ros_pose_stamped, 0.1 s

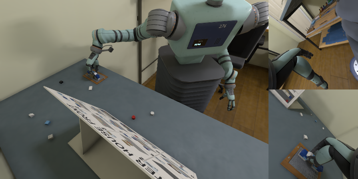R 36 -589 843, 1 0 -100, 68 -73 0, 2, tips 13 30 104, 13 51 105, 6 38 54. L 173 251 570, -1 0 -100, -100 0 1, 81, tips 13 10 103, 18 -89 104, 3 -90 105. Base. Camera 692 -418 1286, -73 6 -68, 12 99 -4
right_pose: {position: {x: 0.0358, y: -0.5891, z: 0.8434}, orientation: {x: 0.931, y: 0.364, z: 0.002, w: 0.002}}
right_gripper: {position: 0.0019}
right_thumb: {thumb_x: 0.0125, thumb_y: 0.0301, thumb_z: 0.1038}
right_index: {index_x: 0.0131, index_y: 0.0513, index_z: 0.1051}
right_middle: {middle_x: 0.0059, middle_y: 0.0378, middle_z: 0.0535}
left_pose: {position: {x: 0.1734, y: 0.2510, z: 0.5704}, orientation: {x: 0.707, y: -0.707, z: -0.002, w: 0.002}}
left_gripper: {position: 0.0806}
left_thumb: {thumb_x: 0.0127, thumb_y: 0.0103, thumb_z: 0.1033}
left_index: {index_x: 0.0178, index_y: -0.0890, index_z: 0.1043}
left_middle: {middle_x: 0.0035, middle_y: -0.0895, middle_z: 0.1052}
base: {forward: 0.0000, left: 0.0000, turn_left: 0.000}

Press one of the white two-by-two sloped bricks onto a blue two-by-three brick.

right_pose: {position: {x: 0.0361, y: -0.5890, z: 0.8363}, orientation: {x: 0.931, y: 0.364, z: 0.002, w: 0.000}}
right_gripper: {position: 0.0000}
right_thumb: {thumb_x: 0.0177, thumb_y: 0.0636, thumb_z: 0.0841}
right_index: {index_x: 0.0208, index_y: 0.0159, index_z: 0.0822}
right_middle: {middle_x: 0.0059, middle_y: 0.0378, middle_z: 0.0525}
left_pose: {position: {x: 0.1736, y: 0.2508, z: 0.5705}, orientation: {x: 0.707, y: -0.707, z: -0.003, w: 0.001}}
base: {forward: 0.0001, left: 0.0000, turn_left: 0.000}
